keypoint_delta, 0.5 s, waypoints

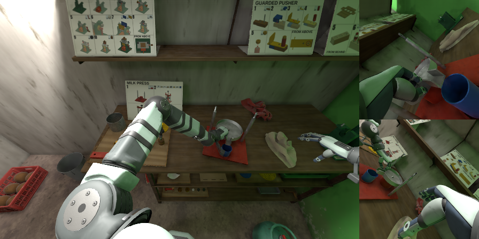R 540 469 310, -15 91 39, -31 -41 86, 81, tips 13 -10 103, 18 89 104, 3 90 105, -11 90 102. L 257 606 482, 31 90 32, -68 44 -58, 0, tips 13 -34 104, 18 -45 105, 4 -42 105, -11 -44 102. Base. Head 37 44. Camera 711, 0 69 72, 100 0 0

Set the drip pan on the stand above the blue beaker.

R500500500t500500500 L501503500498500500498500500t499472485i498521488m500508495r501505498 B500500500
